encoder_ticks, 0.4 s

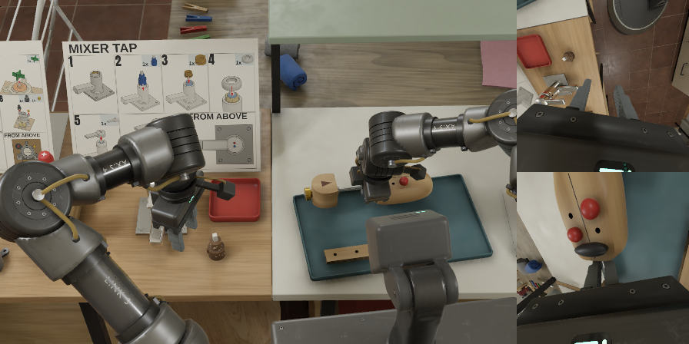R joints 109 6 -122 90 -56 -5 82, 633 -77 60, 41 1 -91, -91 -4 -41, 7. L joints 146 40 -127 124 -70 36 -132, 418 299 242, -1 -1 -100, -88 47 0, 42. Torso joints 711. Base. Camera -462 226 1409, 65 -5 -76, -10 -99 -3
3288,2117,657,3075,1406,1987,2980,7,3714,2505,603,3460,1254,2456,549,42,711,0,0,2048

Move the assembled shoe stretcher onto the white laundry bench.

3240,2042,602,2780,1458,2115,2821,0,3715,2505,603,3460,1253,2458,549,42,710,0,0,2048
